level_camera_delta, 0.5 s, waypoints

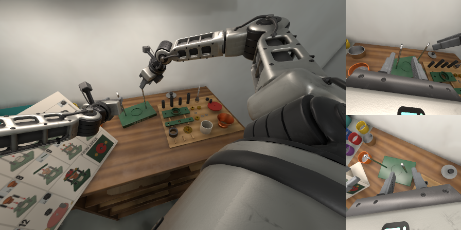R -135 298 530, -52 79 33, 54 0 84, 44. L -253 307 412, -9 33 94, 99 0 10, 44. Base. Head -44 44. Camera 498, 0 69 72, 100 0 0

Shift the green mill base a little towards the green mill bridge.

R500501500500501500500 L493516522495489500500 B500500500
